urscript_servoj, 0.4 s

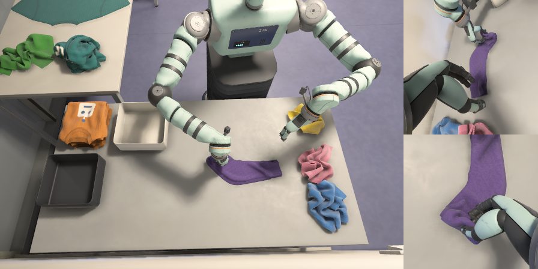R joints 76 52 -66 85 112 -102 42, 527 -210 798, -48 -37 -79, 62 49 -61, 7, tips 13 32 103, 17 50 104, 3 51 104. L joints 74 51 -46 107 103 -88 32, 517 76 922, -4 7 -100, -50 86 9, 39, tips 12 -14 104, 18 -65 105, 3 -65 105. Torso joints 176. Base. Camera 888 -284 1797, -42 3 -91, 13 99 -3
servoj([1.3301, 0.9068, -1.1503, 1.4841, 1.9469, -1.7782, 0.7323]) # right
rq_move(234) # right
set_thumb([0.013, 0.032, 0.103]) # right
set_index([0.017, 0.050, 0.104]) # right
set_middle([0.003, 0.051, 0.104]) # right
servoj([1.2938, 0.8869, -0.8062, 1.8614, 1.8053, -1.5411, 0.5582]) # left
rq_move(133) # left
set_thumb([0.012, -0.014, 0.104]) # left
set_index([0.018, -0.065, 0.105]) # left
set_middle([0.003, -0.065, 0.105]) # left
set_torso([0.176])
set_base([0.000, 0.000, 0.0000])

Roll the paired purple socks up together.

servoj([1.4711, 0.7003, -1.2988, 1.1321, 2.1889, -2.0630, 0.7709]) # right
rq_move(227) # right
set_thumb([0.013, 0.030, 0.104]) # right
set_index([0.018, 0.051, 0.104]) # right
set_middle([0.003, 0.052, 0.105]) # right
set_base([0.000, 0.000, 0.0002])
